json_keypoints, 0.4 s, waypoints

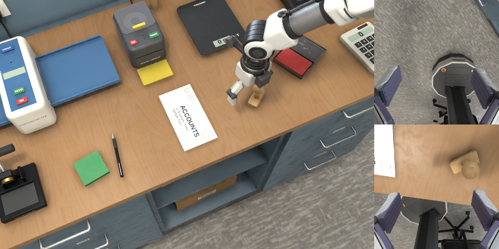R 471 -549 123, 1 2 -100, -55 -83 -2, 96. L 680 247 139, 0 0 -100, 0 -100 0, 96. Camera 405 4 1033, 18 -40 -90, -93 -36 -3
{"right": {"points": [470.4, -551.2, 243.0, 503.5, -501.0, 124.1, 439.3, -597.6, 122.0]}, "left": {"points": [679.9, 246.8, 258.8, 679.6, 188.8, 138.8, 679.6, 304.8, 138.8]}}

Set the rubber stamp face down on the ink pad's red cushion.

{"right": {"points": [437.0, -601.1, 223.3, 474.0, -556.5, 103.2, 399.7, -645.6, 103.3]}, "left": {"points": [680.0, 247.1, 258.4, 679.9, 189.1, 138.4, 679.9, 305.1, 138.4]}}
